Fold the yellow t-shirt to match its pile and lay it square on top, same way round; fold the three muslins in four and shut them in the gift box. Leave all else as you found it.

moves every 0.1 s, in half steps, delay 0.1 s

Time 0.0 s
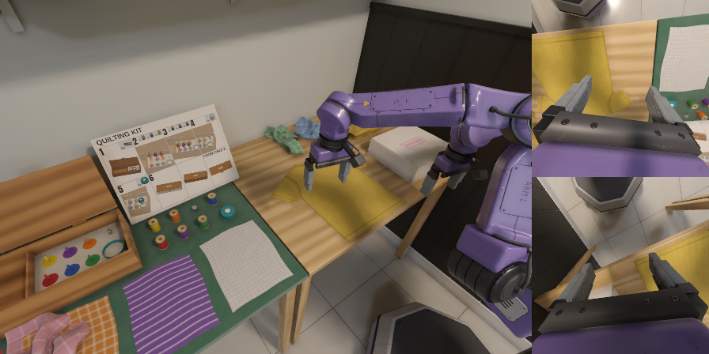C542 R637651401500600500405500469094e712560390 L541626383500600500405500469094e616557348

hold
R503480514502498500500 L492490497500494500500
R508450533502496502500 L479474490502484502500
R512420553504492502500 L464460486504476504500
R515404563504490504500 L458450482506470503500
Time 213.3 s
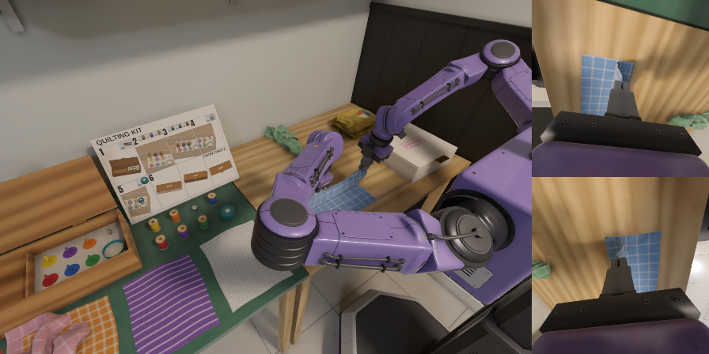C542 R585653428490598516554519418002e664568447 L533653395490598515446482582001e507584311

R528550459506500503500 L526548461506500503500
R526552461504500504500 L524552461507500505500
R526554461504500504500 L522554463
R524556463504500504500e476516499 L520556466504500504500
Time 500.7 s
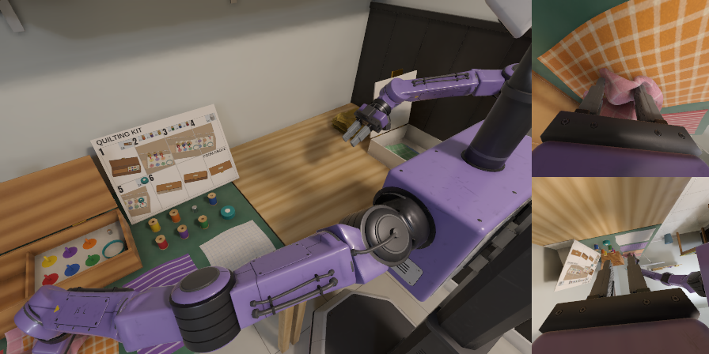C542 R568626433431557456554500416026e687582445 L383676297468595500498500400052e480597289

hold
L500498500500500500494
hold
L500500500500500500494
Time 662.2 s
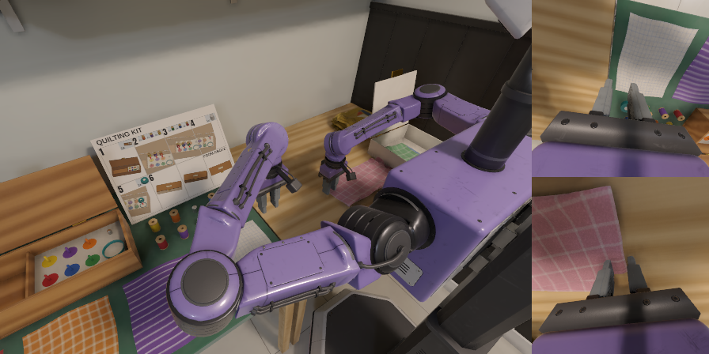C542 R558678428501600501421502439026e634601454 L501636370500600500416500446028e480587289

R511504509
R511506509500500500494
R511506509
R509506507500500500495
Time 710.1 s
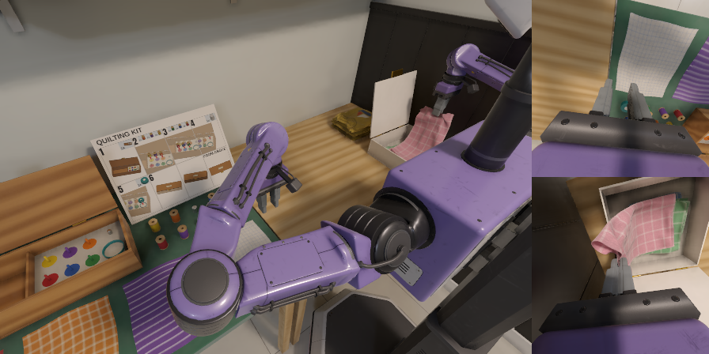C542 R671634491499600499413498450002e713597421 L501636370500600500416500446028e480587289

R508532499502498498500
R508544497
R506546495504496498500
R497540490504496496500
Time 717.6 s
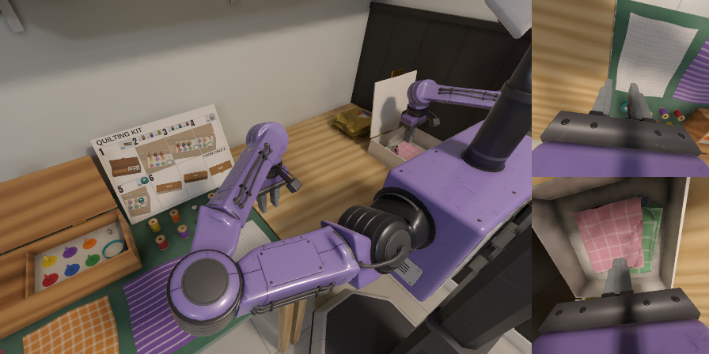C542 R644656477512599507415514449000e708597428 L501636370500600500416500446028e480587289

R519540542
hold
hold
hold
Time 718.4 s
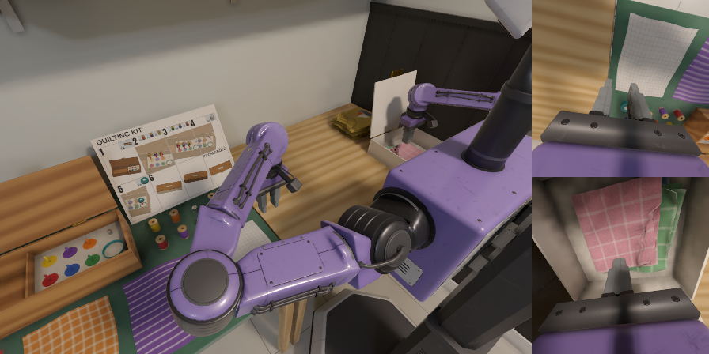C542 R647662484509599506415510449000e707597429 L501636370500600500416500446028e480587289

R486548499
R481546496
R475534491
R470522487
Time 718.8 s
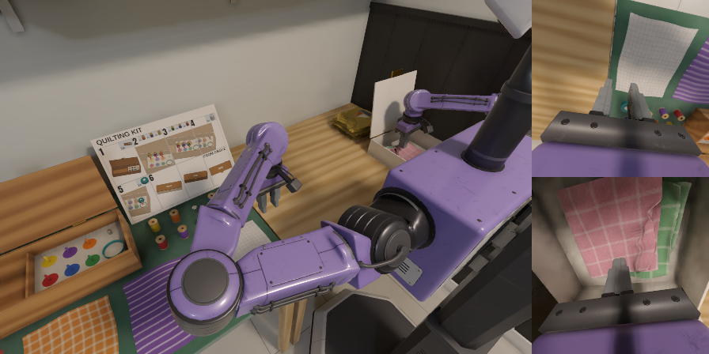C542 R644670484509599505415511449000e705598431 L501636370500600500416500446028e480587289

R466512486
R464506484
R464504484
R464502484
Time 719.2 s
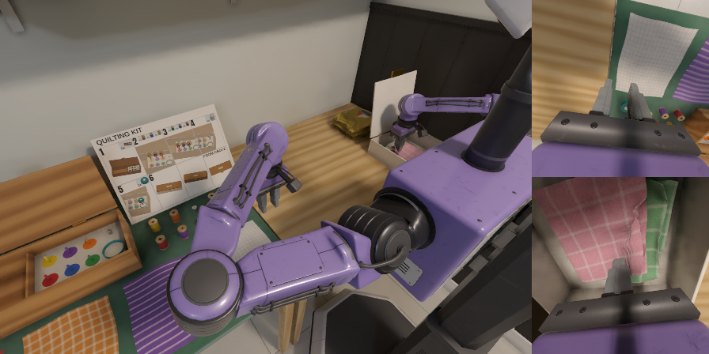C542 R639671481509599506415511449000e703598434 L501636370500600500416500446028e480587289

R464502486498500502500e486506516 Le500498500
R466502486
R468504485
R472504487498500502500
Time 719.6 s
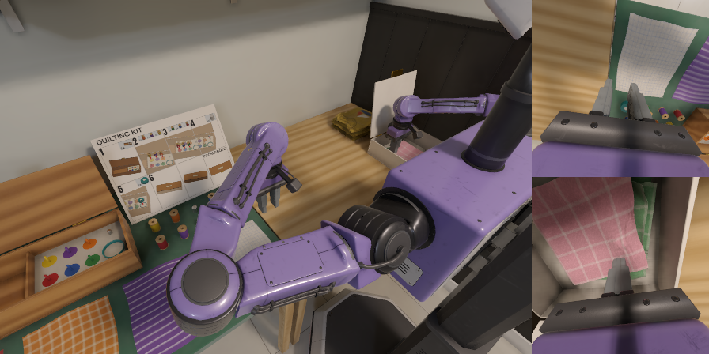C542 R634672479508600505415510449000e701598436 L501636370500600500416500446028e480587289

R479506490
R485506492
hold
hold
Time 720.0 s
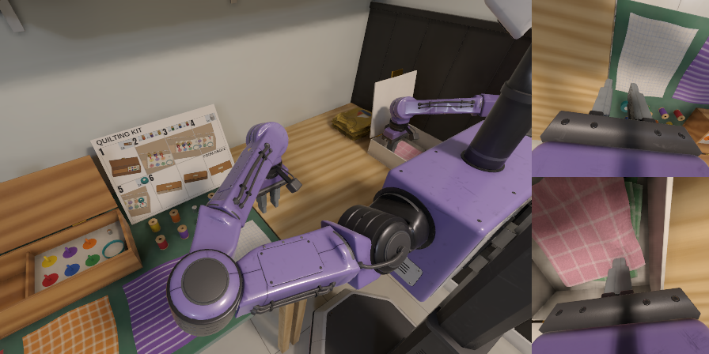C542 R631673477508600504415509449000e699599437 L501636370500600500416500446028e480587289

hold
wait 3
R500484500
R500466498
R501442492
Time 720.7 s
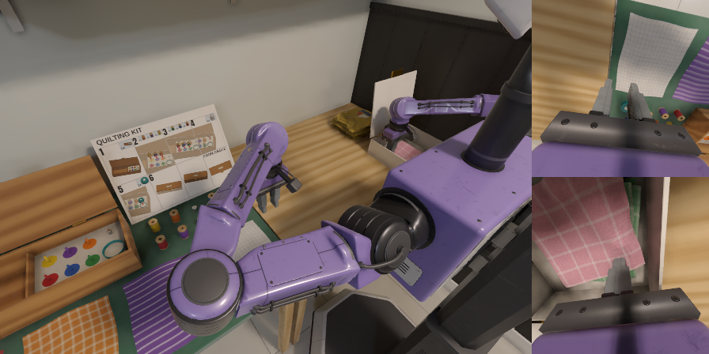C542 R631672477507600504415509449000e699599438 L501636370500600500416500446028e480587289

R504424481
R507412471
R508408463
R507410455
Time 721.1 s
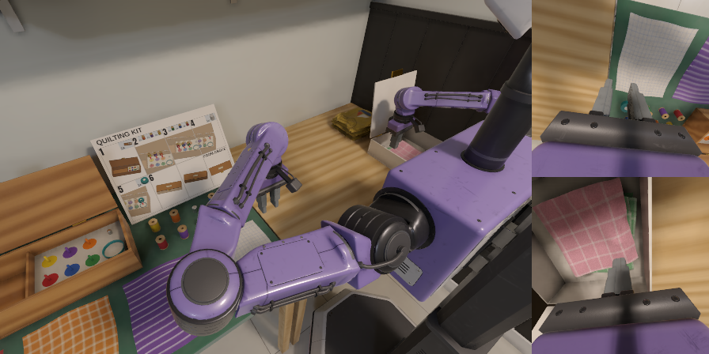C542 R631660474507600505415509449000e702597435 L501636370500600500416500446028e480587289

R505418451
R502442462
hold
hold
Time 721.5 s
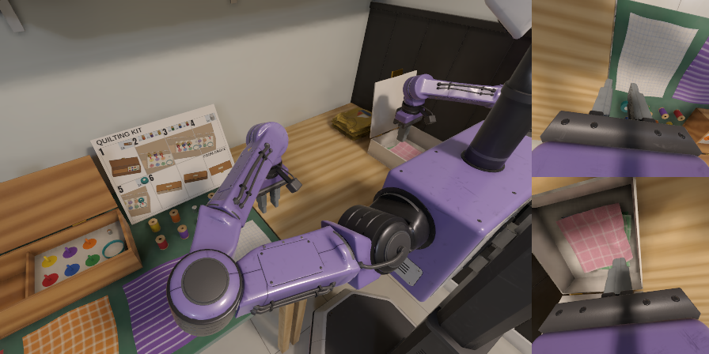C542 R632648468507600505415509449000e705596432 L501636370500600500416500446028e480587289

R500498498
hold
hold
R515516512500500502500
R533534527498500502500
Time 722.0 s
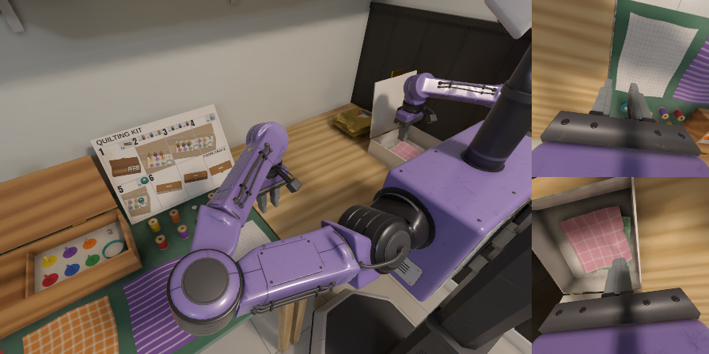C542 R632647467507600504415509449000e705595432 L501636370500600500416500446028e480587289

R546550537496500504500
R550556539496500504500
R548558537497500506500
R544558536497500506500
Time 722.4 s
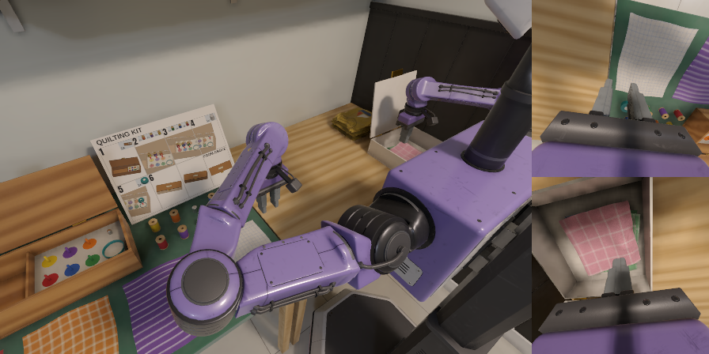C542 R637654472506600503414506449000e707597429 L501636370500600500416500446028e480587289

R542558534497500506500
R540562532497500506500
R533568529499500506500
R527574523498500504500
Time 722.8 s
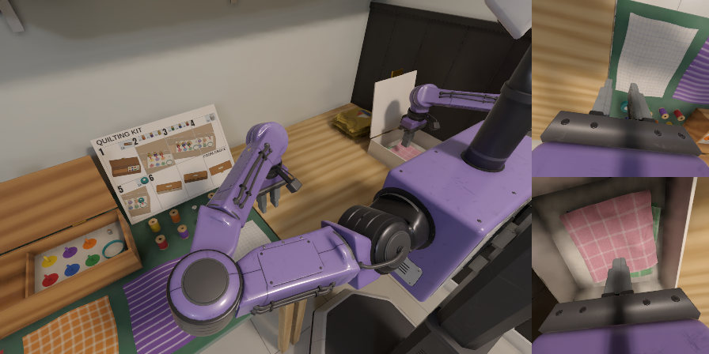C542 R644663477502600501414502448000e709598426 L501636370500600500416500446028e480587289

R518556516
hold
hold
hold
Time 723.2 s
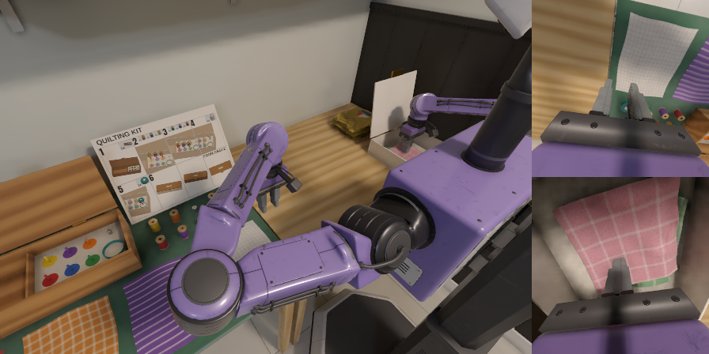C542 R648672480500600500414500449000e709599427 L501636370500600500416500446028e480587289

R500500500
hold
R500504500
R500508500
R500512500
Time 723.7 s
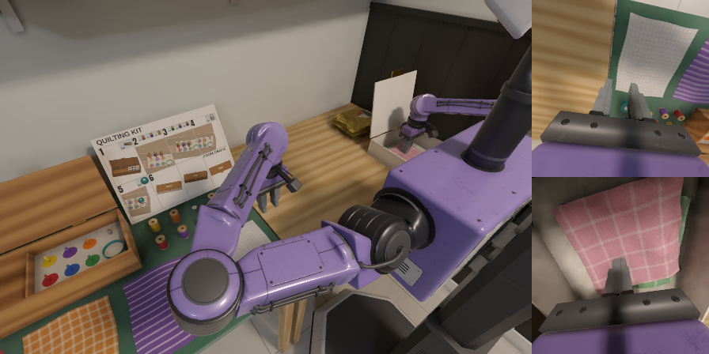C542 R648673480500600500414500448000e709599427 L501636370500600500416500446028e480587289

hold
hold
hold
hold
R504500502
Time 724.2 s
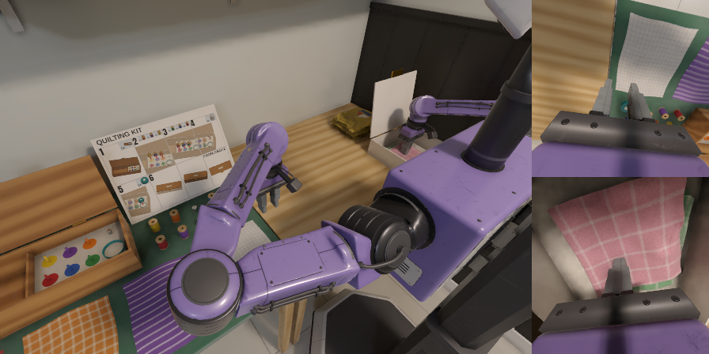C542 R648674480500600500414500448000e709599427 L501636370500600500416500446028e480587289

R509500505
R513500509
R515500510
R517500510
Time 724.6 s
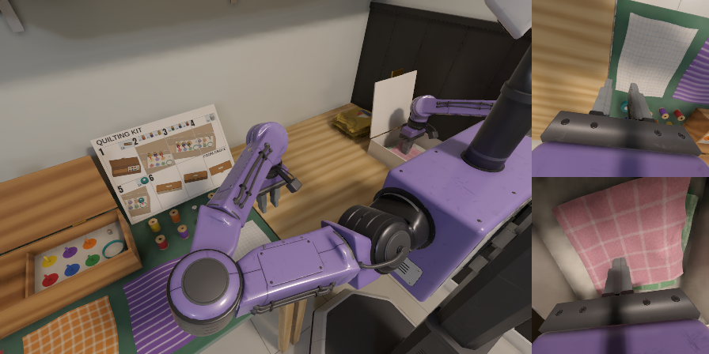C542 R649674481500600500414500449000e709599427 L501636370500600500416500446028e480587289

R515500510
R513498507
hold
hold
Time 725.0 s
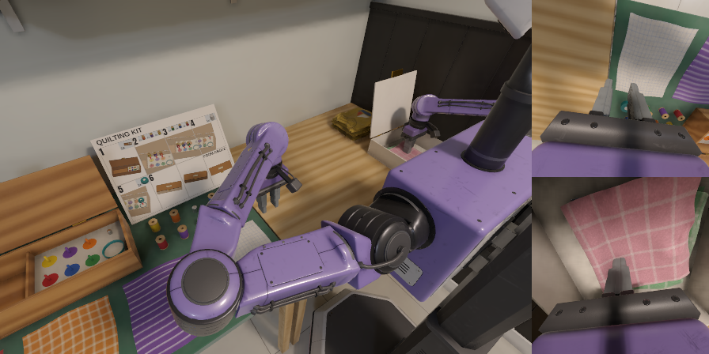C542 R651674483500600500414500449000e709599426 L501636370500600500416500446028e480587289

R500500500
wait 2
R500502500
R500504500
R504504504
R509504507
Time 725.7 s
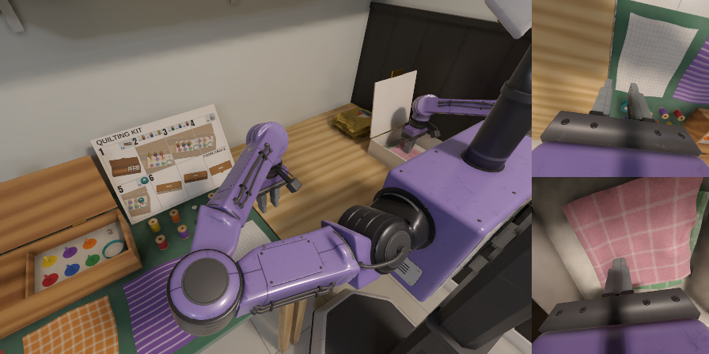C542 R651675483500600500414500448000e710599426 L501636370500600500416500446028e480587289

R515502508
R515500508
R513500507
hold
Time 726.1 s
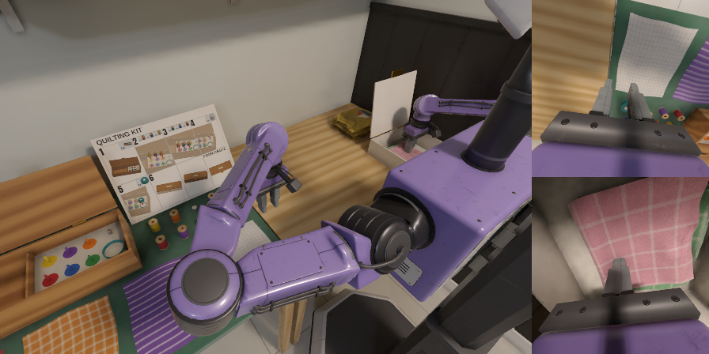C542 R653675484500600500414500448000e710599426 L501636370500600500416500446028e480587289

hold
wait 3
R504500504
R509500507
hold
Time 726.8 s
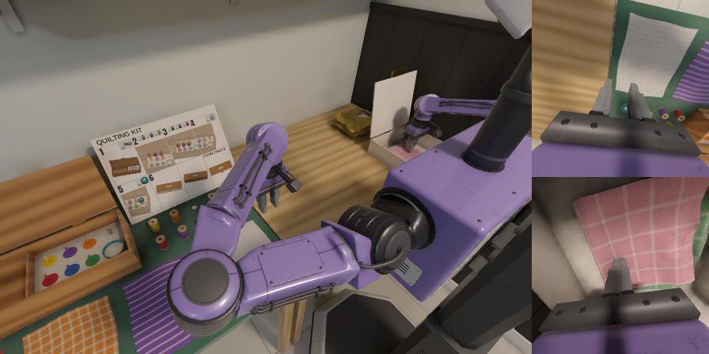C542 R654675484500600500414500448000e710599426 L501636370500600500416500446028e480587289

R506500503
hold
hold
hold
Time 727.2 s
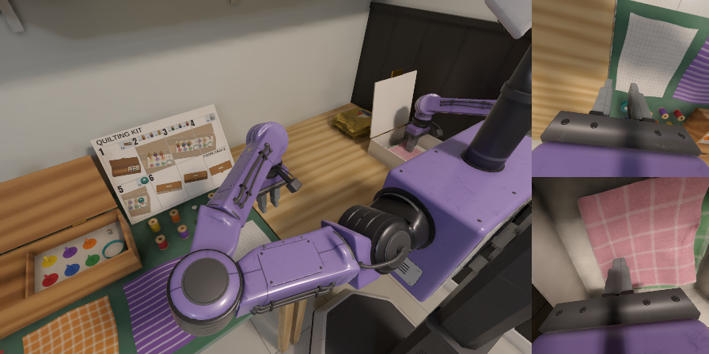C542 R655675485500600500414500449000e710599425 L501636370500600500416500446028e480587289

hold
R500474500
R498448498
R493426491502500498500
R486422483504500496500
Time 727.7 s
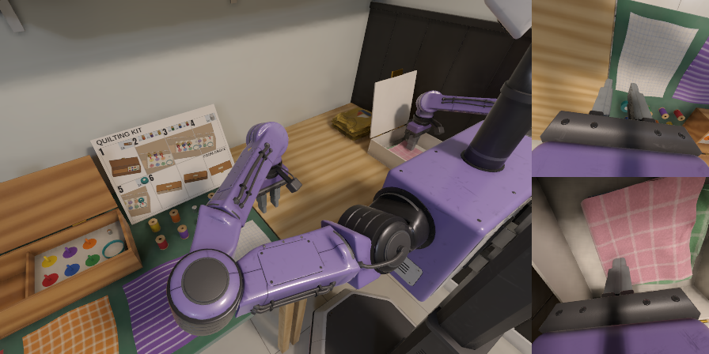C542 R655671485500600500414500449000e710599425 L501636370500600500416500446028e480587289

R483426476
R479432472504500496500
R476440466504500498500
R474444463506500497500
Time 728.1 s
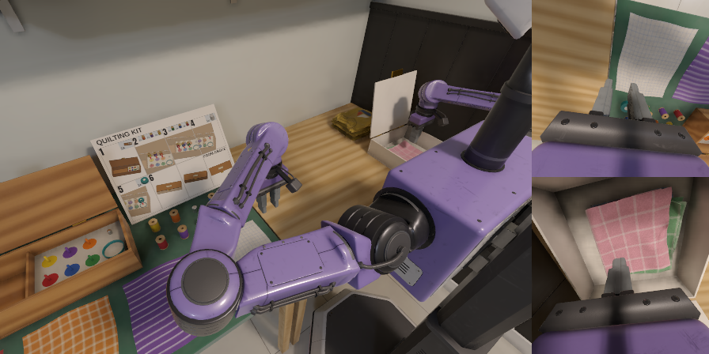C542 R652659481502600502414503448000e712599423 L501636370500600500416500446028e480587289

R471448459508500499500e507494491
R469450455508500499500e507494491
R467454453508500499500e505494493
R467458453506500499500e504496496
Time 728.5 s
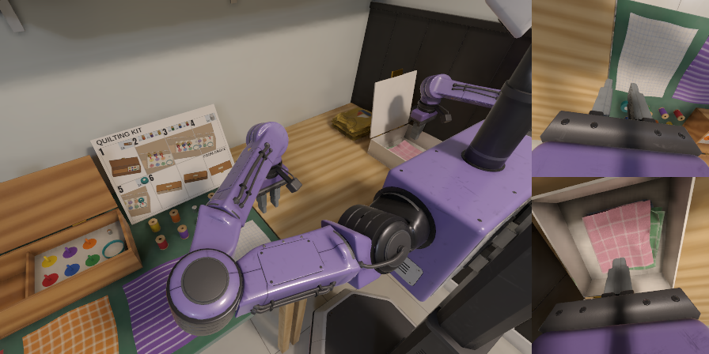C542 R648651475503600507414506449000e713598421 L501636370500600500416500446028e480586289

R467462453506500501500e504498496
R465464451506500501500e502498498
R460466450508500501500e502498502
R461470452508500501500e498498504
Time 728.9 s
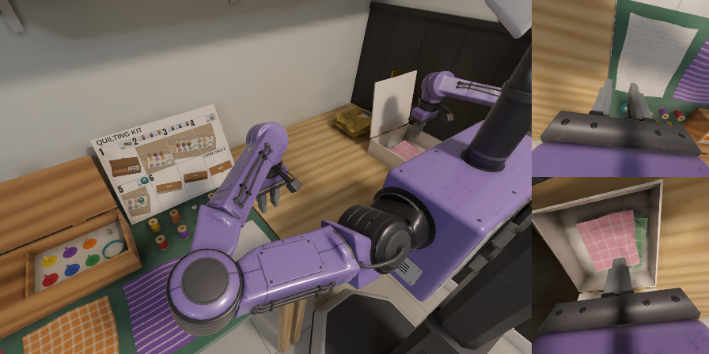C542 R643645468503599511414508449000e713598420 L501636370500600500416500446028e480587289

R470480465e497498506
Re498498504
hold
hold
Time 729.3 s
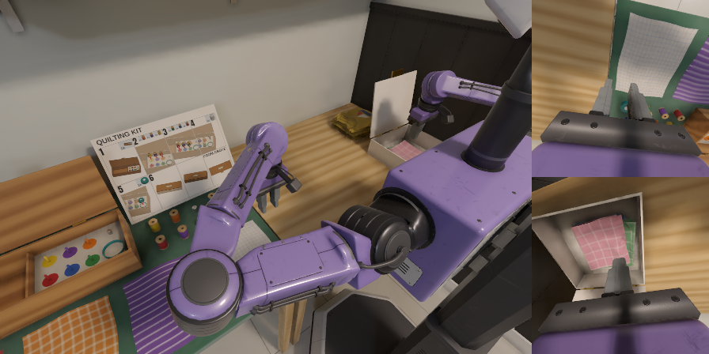C542 R638641462502599514414509449000e713597421 L501636370500600500416500446028e480587289

hold
hold
B496500500
B486500500
R502498498 B470500500
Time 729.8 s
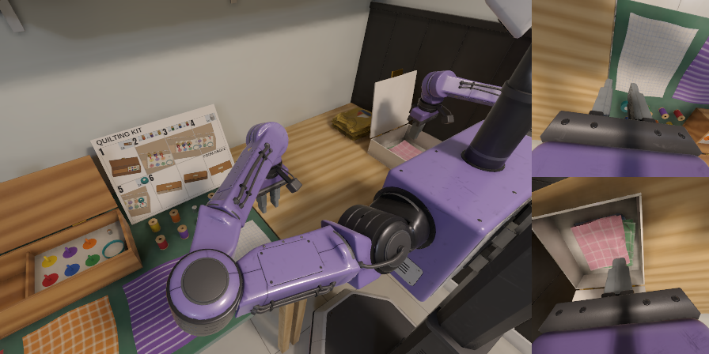C542 R638641462502599513414509449000e713597421 L501636370500600500416500446028e481586289

B455500501
B444500501
B439500501
B439500501
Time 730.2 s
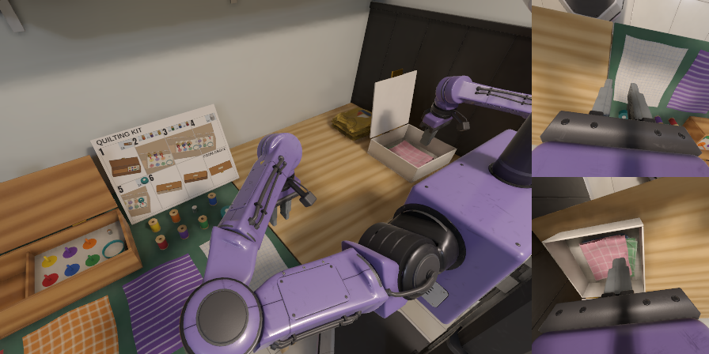C542 R646641449502599513414509449000e721597408 L509636357500600500416500446028e489586275

B445500501
B455500500
B469500500
B485500500
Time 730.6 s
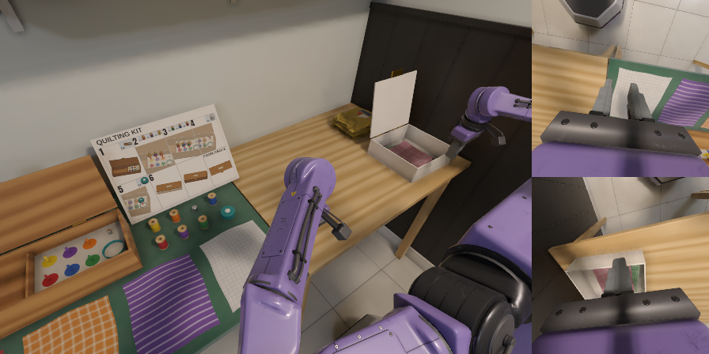C542 R660641428502599514414509449000e735597386 L523636336500600501416500446028e503587254

hold
hold
hold
hold
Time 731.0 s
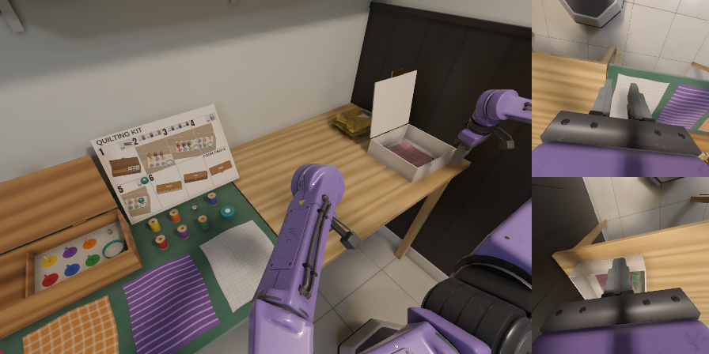C542 R660641427502599513414509449000e735597386 L523636335500600500416500446028e503587253

hold
R493482525504486498540
R482468554508472495540
R474452577512460495540
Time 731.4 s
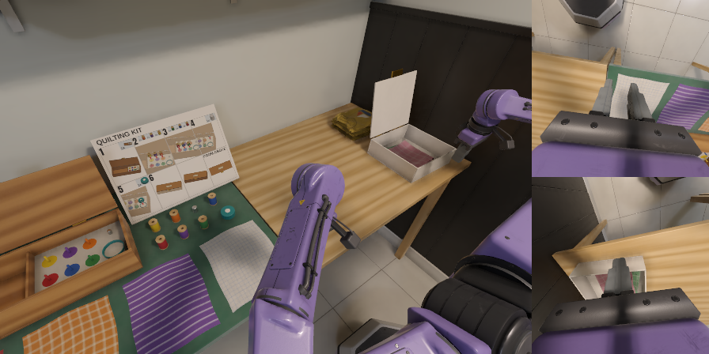C542 R660641427502599514415509448000e735597386 L524636334500600500416500446028e503587253

R473448583511456493511
R473444583513454495500
R473446583513454493500
R473446585513454495500
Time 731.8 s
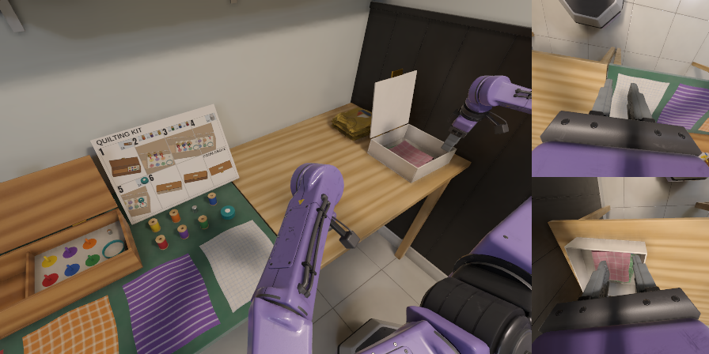C542 R656633439502598520429515431042e730595393 L524636334500600500416500446028e503587253

R471446586513454493500
R471446586513454495500
R471444584513454495500
R471444584513454495500
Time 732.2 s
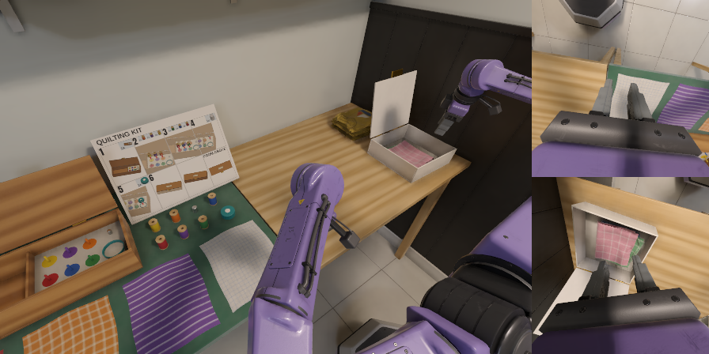C542 R652625453499597526449522417042e724592400 L524636335500600500416500446028e503587253

R471444584513454493500
R471446586513454493500
R471446586513454495500e451490535
R471446586513454495500
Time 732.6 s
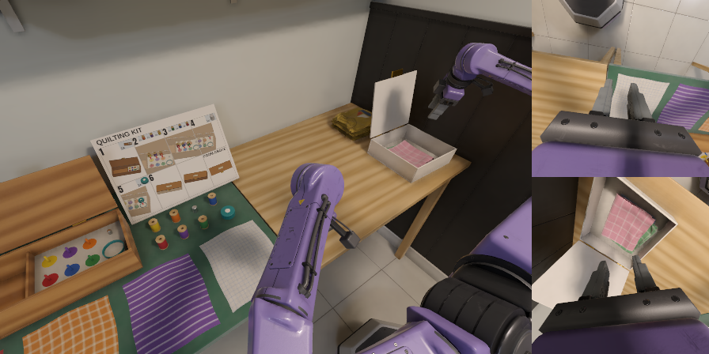C542 R647616466496595532472529409042e717589405 L524636334500600500416500446028e503587253

R471446584513454495500
R471446584515454494500
R471446582515454494500
R471444584515454494500
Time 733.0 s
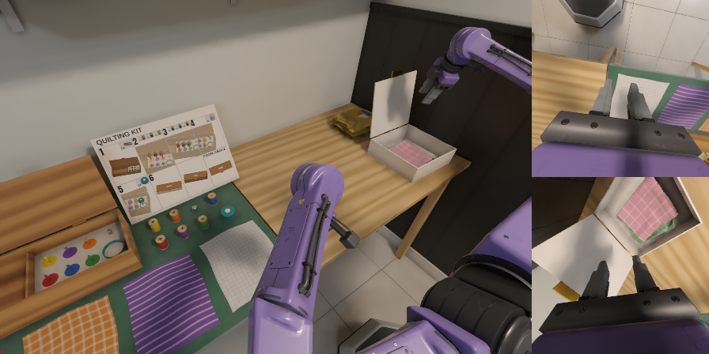C542 R643608479490593536496536407042e709587411 L524636335500600500416500446028e503586253

R471444582513454495500
R469444584513454493500
R469444584513454495500
R469446584515454494500e410478524
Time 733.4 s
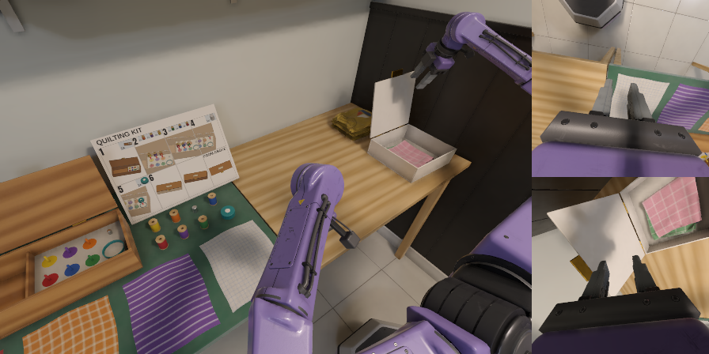C542 R638599492483591539521542412042e699584415 L524636334500600500416500446028e503586253

R470448580513458495500e401476517
R480462556512468495500
R487480532
hold
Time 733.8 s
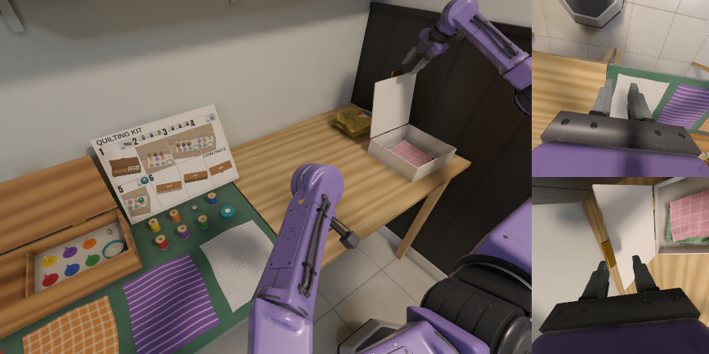C542 R633591504477589540542546422042e684580418 L524636335500600500416500446028e503587253

hold
hold
hold
R492514517
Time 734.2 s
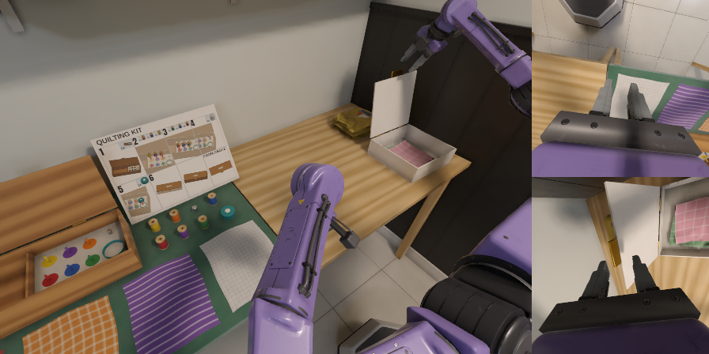C542 R633590506476588541545547424042e683579418 L524636334500600500416500446028e503587253

R483528530500502502500
R480540536
R480546534
R485546528
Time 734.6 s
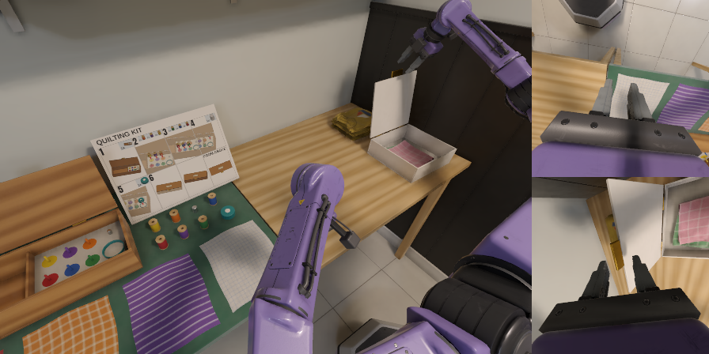C542 R631594510476588541544547424042e677580419 L524636334500600500416500446028e503587253

R486544522
R490540515500500500500
R493534509
R502528500
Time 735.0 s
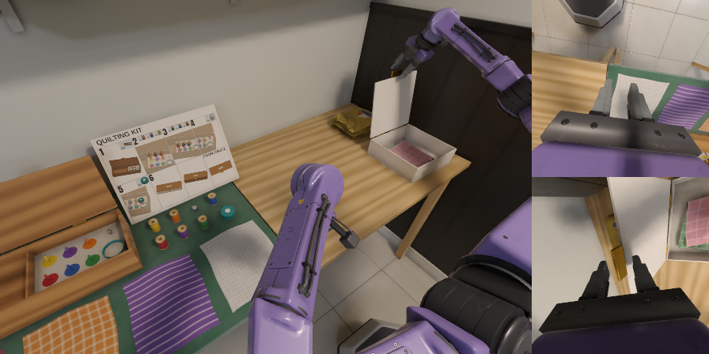C542 R628601513476588541544547424042e675582419 L524636334500600500416500446028e503587253

R511520487502500500500
R517510474502500502500
R520502466504500502500
R524498461e573520490
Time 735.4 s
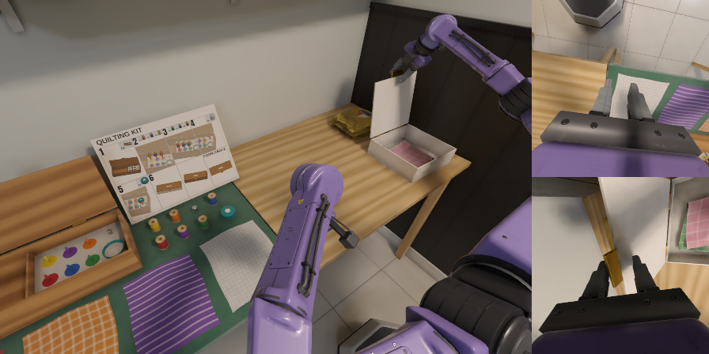C542 R629604512476588541544548424042e680584419 L523636335500600500416500446028e503587253

R524498457502500502500e573520486
R525496455502500504500e569522487
R527494453504500504500e571516482
R529492451
